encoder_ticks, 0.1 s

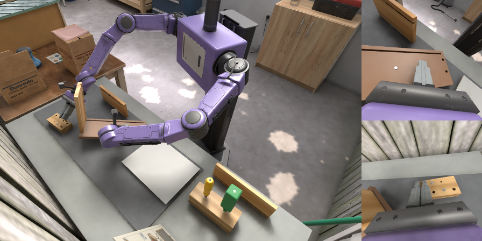R joints 103 11 29 60 107 -4 33, 770 -113 848, 74 36 -57, 45 -90 0, 6. L joints 74 28 90 60 102 99 -133, 521 68 823, -45 -63 -63, -81 58 -1, 0. Torso joints 698. Base. Camera 644 773 1624, -35 -58 -74, -88 48 4
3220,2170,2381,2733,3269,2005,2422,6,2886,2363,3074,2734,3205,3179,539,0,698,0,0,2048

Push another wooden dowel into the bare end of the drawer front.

3341,2190,2333,2862,3308,1983,2415,0,2884,2358,3069,2727,3200,3178,539,0,698,0,0,2048
